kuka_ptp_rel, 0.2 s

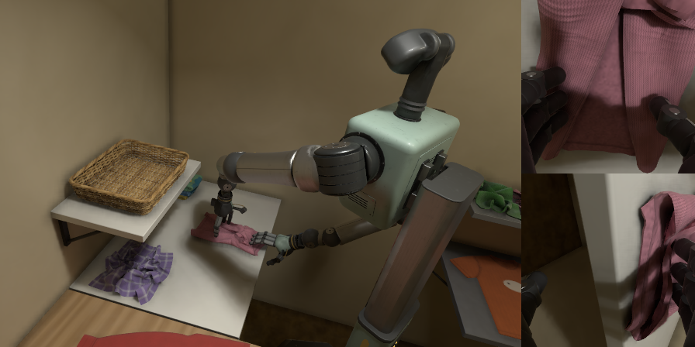R joints -10 11 -48 80 15 -15 8, 415 27 775, 68 39 -62, 54 31 78, 116, tips 0 -68 145, 23 66 146, 0 66 147, -23 66 146. L joints 64 7 -104 43 -59 -8 69, 593 113 829, 4 2 -100, -52 85 0, 76, tips 0 48 145, 23 -46 147, 0 -45 147, -23 -46 147. Torso joints 927. Base. Camera -250 872 1833, 56 -64 -53, -69 -71 13

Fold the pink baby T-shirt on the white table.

R: PTP_REL {A1 0.04, A2 -0.16, A3 -0.04, A4 -0.38, A5 0.05, A6 0.25, A7 -0.01}
R: GRIP(116.3)
L: PTP_REL {A1 -0.22, A2 -0.21, A3 -0.09, A4 -0.58, A5 0.24, A6 0.15, A7 -0.29}
L: GRIP(76.2)
